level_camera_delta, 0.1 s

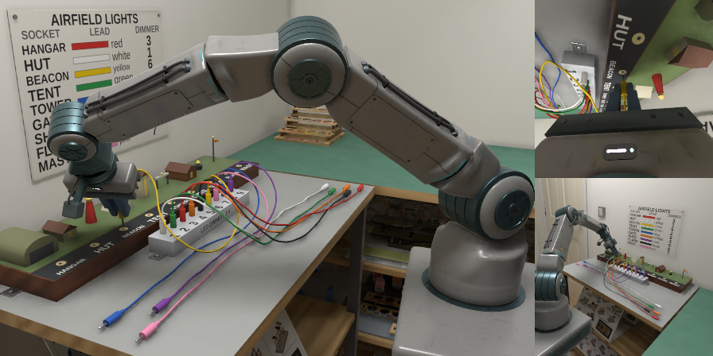R -268 346 867, 6 79 62, -100 0 9, 10. Base. Camera 426, 0 31 95, 100 0 0

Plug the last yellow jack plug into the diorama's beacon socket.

R501504500501500499490 B500500500
